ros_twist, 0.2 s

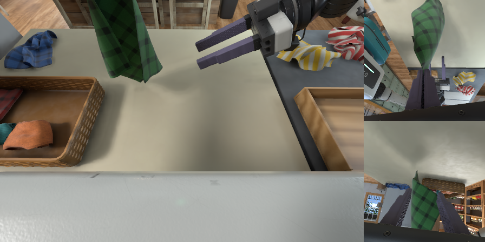R 457 -50 920, 0 88 -47, -100 0 0, 56. L 462 126 1117, -22 -58 -78, 97 -7 -22, 2. Base. Head 0 60. Camera 137 0 1145, 50 0 -87, 0 -100 0

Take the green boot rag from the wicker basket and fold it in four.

right_twist: {linear: {x: 0.000, y: 0.000, z: 0.000}, angular: {x: 0.00, y: 0.00, z: 0.00}}
right_gripper: {position: 0.056}
left_twist: {linear: {x: 0.000, y: 0.000, z: 0.000}, angular: {x: 0.00, y: 0.00, z: 0.00}}
left_gripper: {position: 0.000}
cmd_vel: {linear: {x: 0.000, y: 0.000}, angular: {z: 0.00}}
head: {pan: 0.00, tilt: 0.00}
